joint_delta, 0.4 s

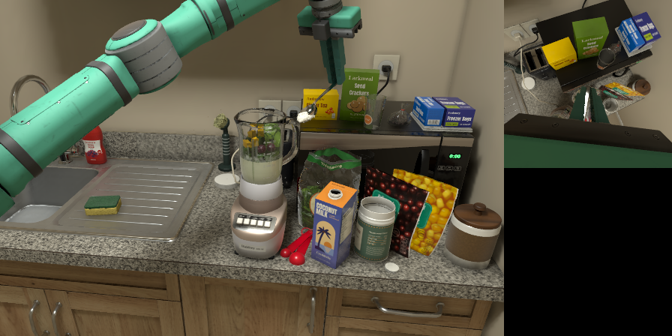R joints 28 114 82 32 -85 -93 -29, 676 -575 422, 34 -22 -91, -52 -85 1, 12. Camera -260 -495 618, 90 12 -43, 13 -99 -1

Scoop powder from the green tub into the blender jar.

R348505424665450521597488
